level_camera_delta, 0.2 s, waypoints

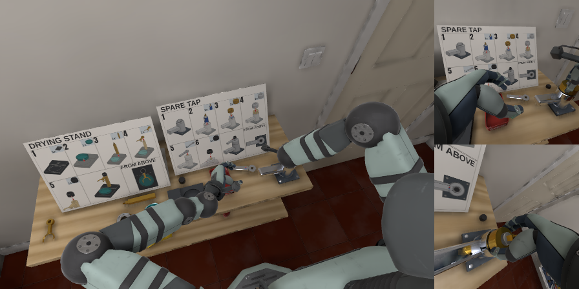R 254 802 472, -2 100 0, 63 1 78, 43, tips 14 13 104, 21 68 105, 5 70 105, -8 36 47. L 44 746 382, 70 65 30, 39 -1 -92, 49, tips 13 -8 104, 20 -70 105, 5 -70 105, -8 -34 55. Base. Camera 909, -2 83 56, 100 3 0

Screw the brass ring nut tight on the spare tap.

R504501500500555499485t498521495i498492499m500487498r500500500 L501500500500500500501t500500500i500500500m500500500r500500500 B500500500
